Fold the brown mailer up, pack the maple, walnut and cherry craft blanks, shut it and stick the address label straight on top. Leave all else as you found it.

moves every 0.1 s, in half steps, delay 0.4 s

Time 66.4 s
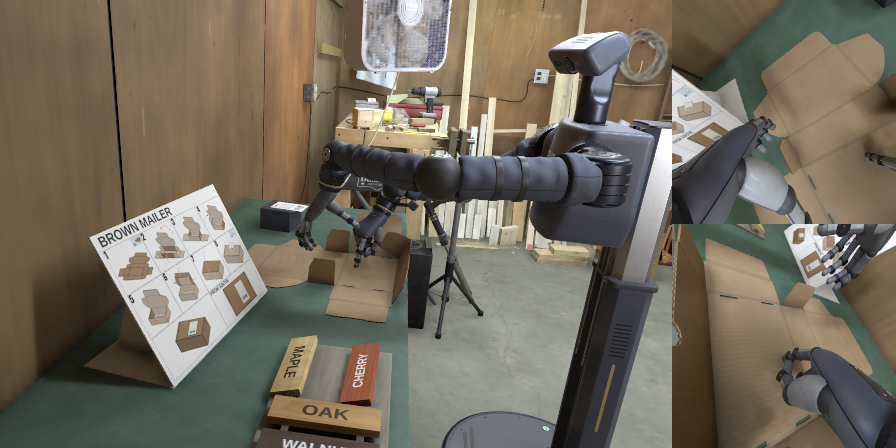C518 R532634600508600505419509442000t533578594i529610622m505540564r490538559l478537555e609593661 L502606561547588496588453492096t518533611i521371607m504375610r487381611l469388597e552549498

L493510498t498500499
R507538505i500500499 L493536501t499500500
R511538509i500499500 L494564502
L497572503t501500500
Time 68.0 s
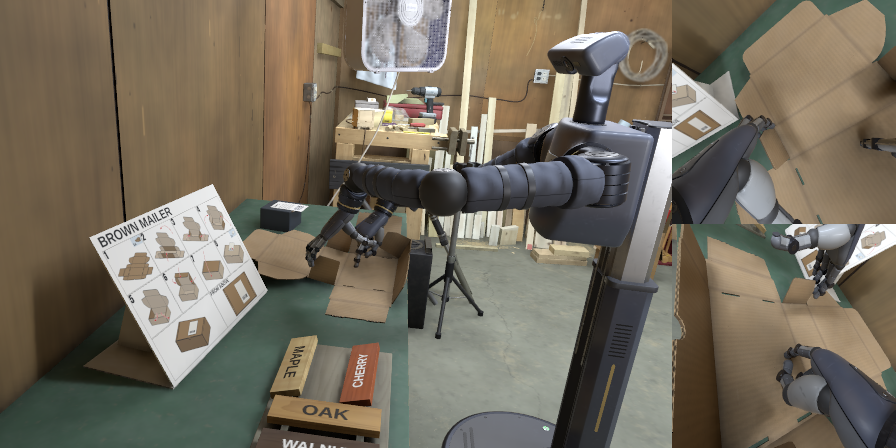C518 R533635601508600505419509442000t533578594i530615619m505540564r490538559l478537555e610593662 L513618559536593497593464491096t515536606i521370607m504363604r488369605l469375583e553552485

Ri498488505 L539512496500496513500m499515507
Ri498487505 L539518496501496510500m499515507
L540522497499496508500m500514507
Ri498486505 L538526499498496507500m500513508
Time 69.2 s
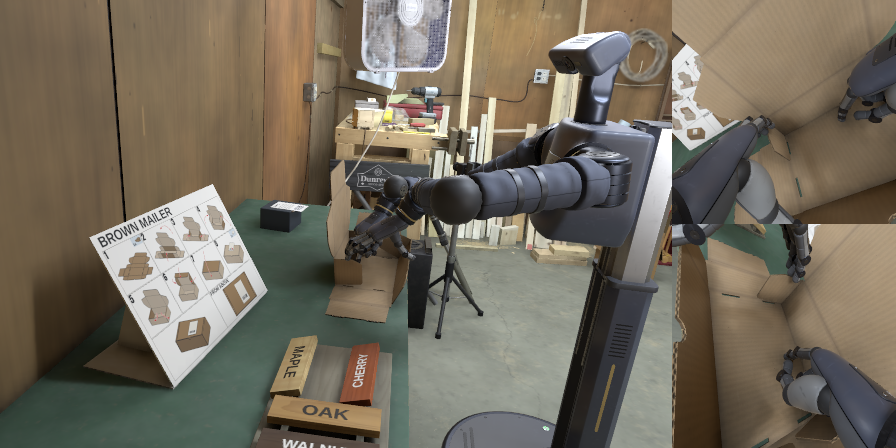C518 R533635601508600505419509442000t533578594i528614620m505540564r490538559l478537555e610593661 L536620558500600501600500495096t515536606i521370607m503374610r488369605l469375583e556555477

Ri499480505 Lm501504504
Ri498479505 Lt503498504
Ri498478505 Lt505493509
Lt506493508
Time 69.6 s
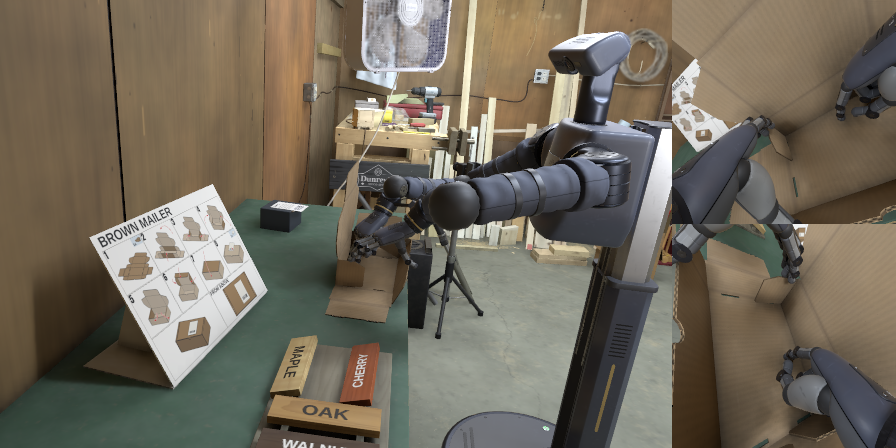C518 R533635601508600505419509442000t533578594i529613620m505540564r490538559l478537555e610593661 L536622558492600501600508496096t515537606i521370607m504374610r488369605l469375583e556557478

Lt511495504
Lt518497501
Ri499478506 L493520501t514499500
Lt506500500m501504503
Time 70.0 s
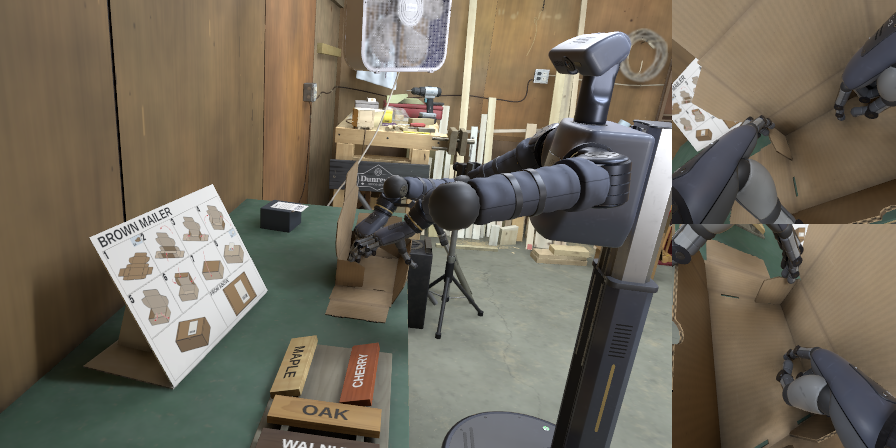C518 R533635600508600505419509442000t533578594i528612620m505540564r490538559l478537555e610593661 L536622558492600501600508496096t517534611i521370607m504372610r488369605l469375583e556557478

hold
Ri499477506
Ri499476506
hold
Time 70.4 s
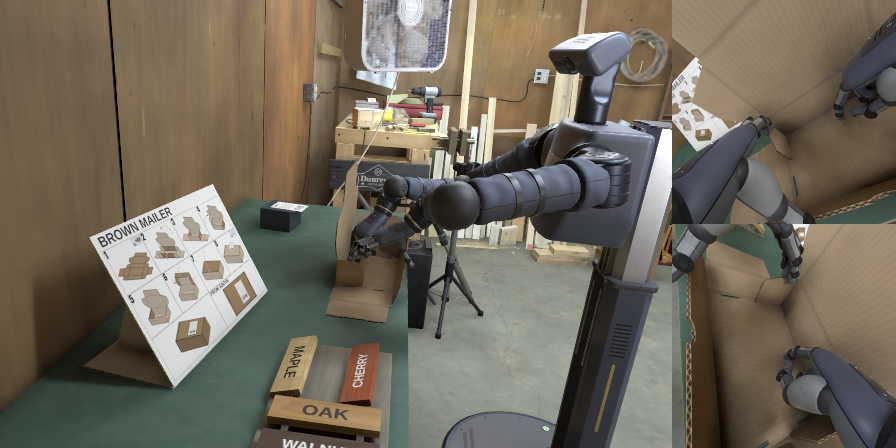C518 R533635600508600505419509442000t533578594i528612620m505540564r490538559l478537555e610593661 L536622557492600501600508496096t532531613i521370607m504372610r488369605l469375583e556557478

Ri499475506
hold
R509532508
R511506509i498474506 L494522500
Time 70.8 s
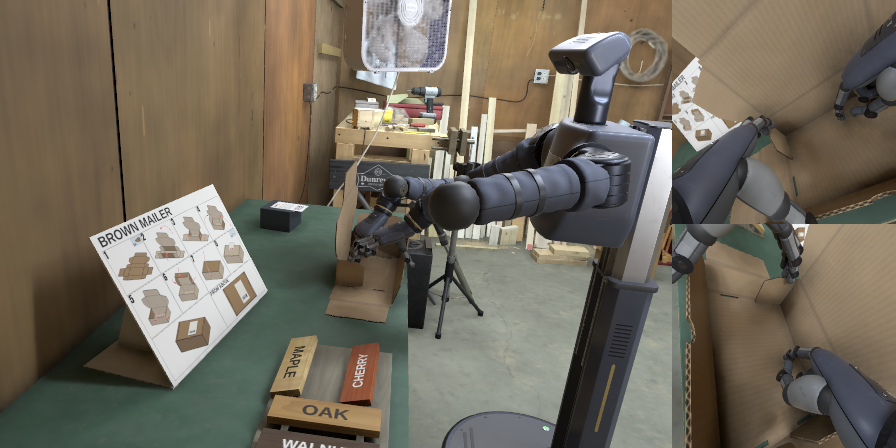C518 R532635600508600505419509443000t533578594i529612621m505540564r490538559l478537555e610593661 L536622558492600501600508496096t531532613i521370607m505372609r488369605l469375583e556557478

R512472508
R507436505i498479504
R500406500i500506499 L497524500
R502398499i501515497
R503400503i501520495 L497524497
R506408516499504498500i501514496 L497526497
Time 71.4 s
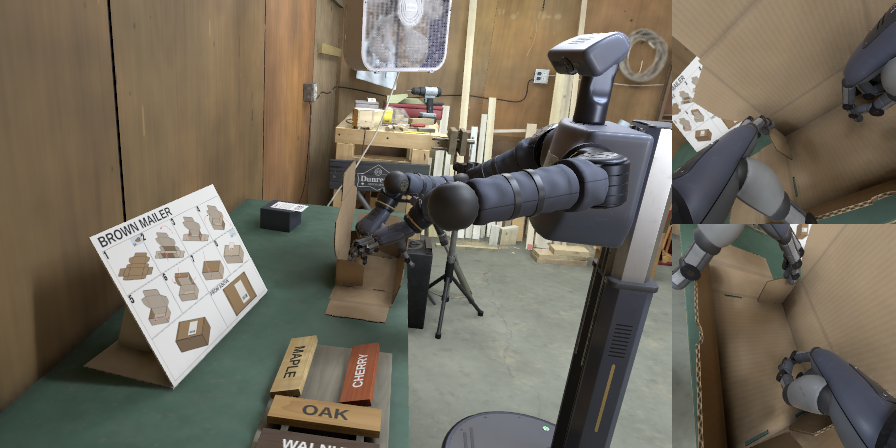C518 R535628602512599509419515443000t533577594i527588626m505540564r490538559l478537555e607590662 L536622558492600501600508496096t530532613i521370607m505372609r488369605l469375583e556557478

R513418531496510501500
R524442556491518505500i500503499
R532466578487524506500 L497528500
R539488591485528507500e594492572 L497528500
